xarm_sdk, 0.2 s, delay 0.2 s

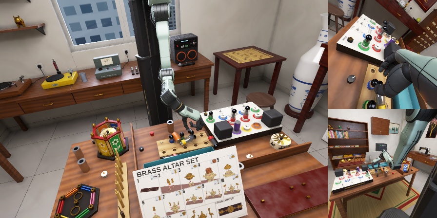R 557 -165 107, 0 0 -100, 65 76 0, 42, tips 19 26 149, 31 86 150, 8 87 150, -13 48 80. Base. Camera 1174 -711 818, -71 42 -56, 56 82 -10
arm.set_servo_cartesian([557.4, -164.8, 107.5, -179.9, 0.0, 139.3])
arm.set_gripper_position(308)
arm.move_thumb(19.4, 25.5, 149.0)
arm.move_index(30.9, 86.2, 149.8)
arm.move_middle(7.7, 86.6, 150.0)
arm.move_ring(-13.3, 48.2, 79.7)
base.move(0.0, 0.0, 0.0)

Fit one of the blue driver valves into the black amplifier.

arm.set_servo_cartesian([555.0, -168.3, 103.9, -180.1, 0.1, 141.3])
arm.set_gripper_position(280)
arm.move_thumb(19.4, 29.5, 149.0)
arm.move_index(30.9, 83.2, 149.8)
arm.move_middle(7.7, 83.6, 150.0)
arm.move_ring(-13.3, 48.2, 79.8)
